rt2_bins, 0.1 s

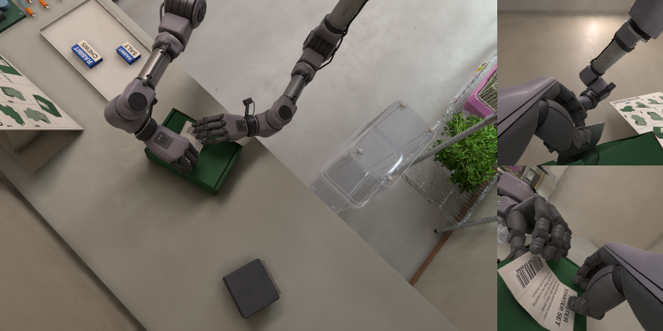R 649 12 955, 0 37 -93, 0 93 37, 20, tips 15 29 124, 22 64 125, 5 65 126, -12 65 122, -32 66 109. L 560 -4 972, 59 -76 -28, -34 8 -94, 18, tips 15 -31 124, 22 -64 125, 5 -64 125, -12 -64 122, -32 -65 109. Base. Camera 923 204 1961, -32 -3 -95, -47 88 13

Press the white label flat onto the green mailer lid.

0 128 128 128 128 128 128 157 128 128 128 128 128 128 128 128 128 128 128 128 128 128 128 126 128 128 128 128 128 205 128 128 128 128 128 128 128 128 128 128 128 128 128 128 128 128 128 128
